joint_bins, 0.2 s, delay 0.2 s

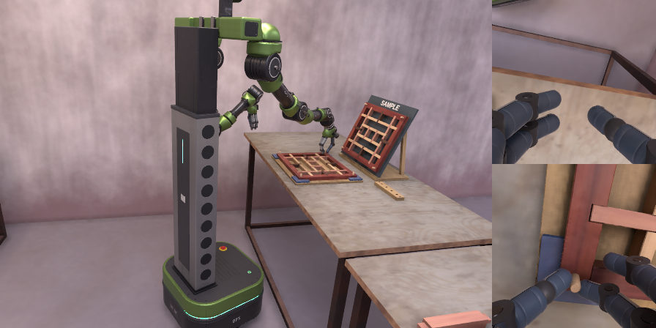R joints -16 48 38 -18 -52 -149, 757 -51 37, -5 2 -100, -99 14 5, 15, tips 0 -10 145, 12 34 147, -12 9 145. L joints -2 -4 132 -41 -103 -121, 439 286 145, 14 3 -99, 28 96 7, 23, tips 0 21 145, 12 -20 147, -12 -19 146. Torso joints 626. Base. Camera -869 -1398 677, 57 75 -34, 81 -59 5

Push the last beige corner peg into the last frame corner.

128 128 128 128 128 128 28 128 127 128 128 128 128 128 128 129 128 128 128 128 128 128 47 128 128 128 128 128 128 128 128 128 128 128 128 128
